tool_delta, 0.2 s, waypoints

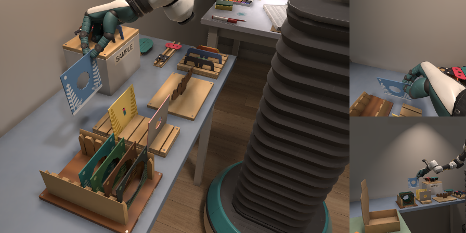R -176 325 588, -30 77 -56, -92 -8 39, 0, tips 15 40 124, 24 53 125, 6 52 124, -10 41 57, -22 41 51. Base. Camera 540, 3 65 76, 100 -4 0

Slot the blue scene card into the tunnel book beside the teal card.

R530483513499501500501t502515494i498493497m500494497r499500500l500500500 B500500500
